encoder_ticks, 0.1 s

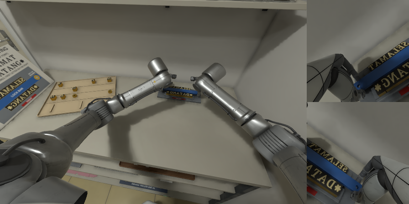R joints 58 20 -49 73 29 -72 49, 800 -49 841, 0 0 -100, 99 12 0, 11, tips 15 32 134, 17 70 135, 7 48 68, -11 47 60. L joints 48 27 -38 85 22 -81 51, 777 176 841, 0 0 -100, -99 -11 0, 12, tips 15 -31 134, 18 -69 136, 7 -49 67, -11 -46 60. Torso joints 670. Base. Head 18 45. Camera 134 26 1371, 67 22 -71, 31 -95 0
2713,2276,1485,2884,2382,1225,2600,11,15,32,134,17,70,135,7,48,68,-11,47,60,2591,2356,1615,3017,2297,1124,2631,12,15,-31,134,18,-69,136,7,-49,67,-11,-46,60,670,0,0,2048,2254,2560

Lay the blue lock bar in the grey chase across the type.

2711,2274,1484,2880,2380,1230,2600,0,16,53,127,20,50,128,7,48,68,-11,47,60,2589,2355,1614,3015,2296,1129,2630,0,15,-53,127,20,-47,128,7,-49,67,-11,-45,61,670,0,0,2048,2254,2560
